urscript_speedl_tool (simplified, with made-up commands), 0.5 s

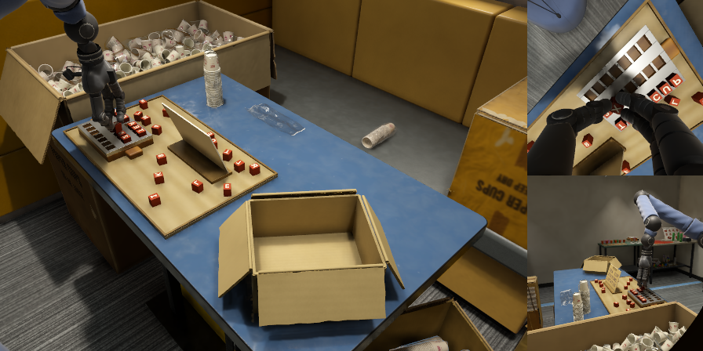R -419 646 1063, 5 100 3, 11 -4 99, 9, tips 0 -17 176, 15 10 176, -15 20 178. Base. Camera 1492, 0 62 78, 100 0 0

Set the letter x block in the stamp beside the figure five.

speedl(in_tool([0.015, 0.030, 0.017, -0.02, -0.02, 0.53]), a=5)
rq_move(255)
set_thumb([0.000, 0.000, 0.000])
set_index([0.000, 0.000, 0.000])
set_middle([0.000, 0.000, 0.000])
set_base([0.000, 0.000, 0.000])
